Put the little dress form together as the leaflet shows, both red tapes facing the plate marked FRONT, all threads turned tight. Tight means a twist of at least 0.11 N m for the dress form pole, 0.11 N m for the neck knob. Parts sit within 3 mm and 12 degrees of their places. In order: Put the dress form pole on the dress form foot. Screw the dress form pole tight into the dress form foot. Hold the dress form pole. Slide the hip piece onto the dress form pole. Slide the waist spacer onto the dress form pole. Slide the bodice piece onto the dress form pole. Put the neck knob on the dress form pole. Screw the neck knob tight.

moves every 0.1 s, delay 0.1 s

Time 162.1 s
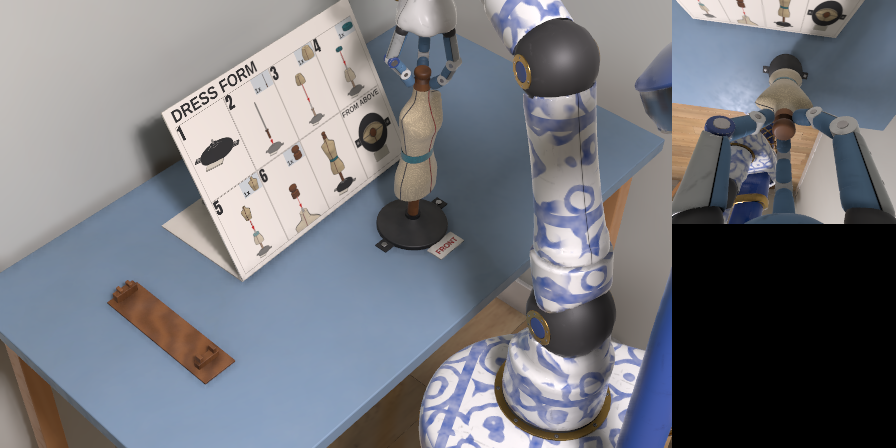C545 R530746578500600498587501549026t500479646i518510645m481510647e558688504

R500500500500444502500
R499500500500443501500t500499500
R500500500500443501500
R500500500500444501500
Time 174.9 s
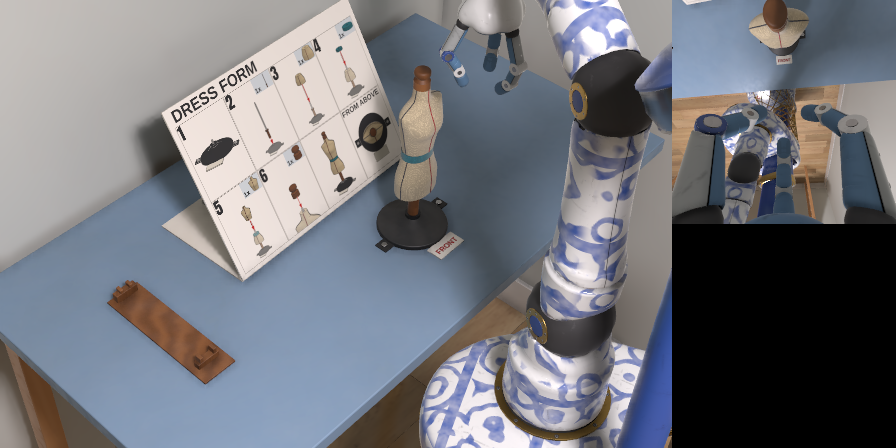C545 R549732558500600499599500517045t500470646i526515647m473515646e570683483

hold
hold
hold
hold
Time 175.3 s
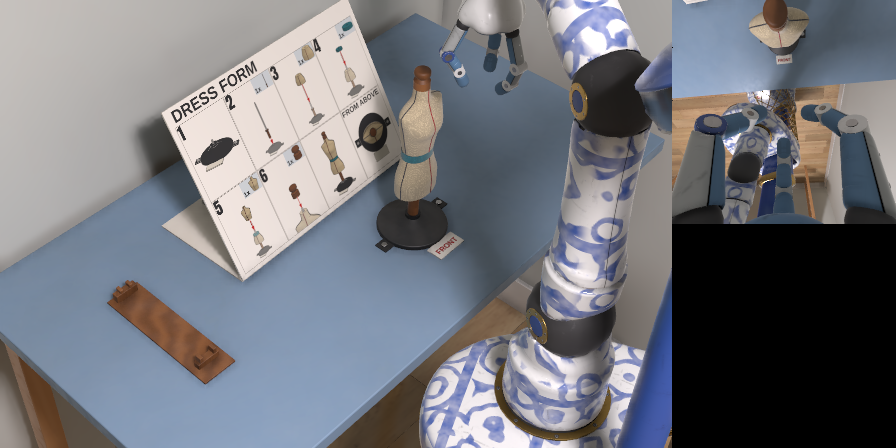C545 R549732558500600499599500517045t500470646i526515647m473515646e570683483

hold
hold
hold
hold
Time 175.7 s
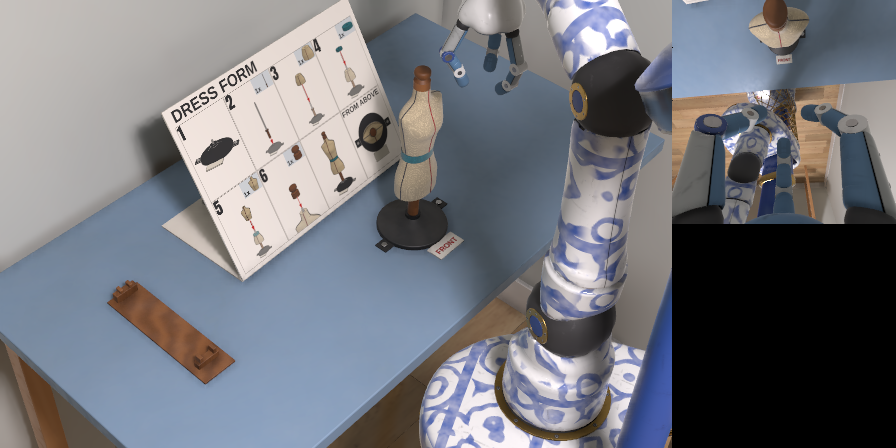C545 R549732558500600499599500517045t500470646i526515647m473515646e570683483

done
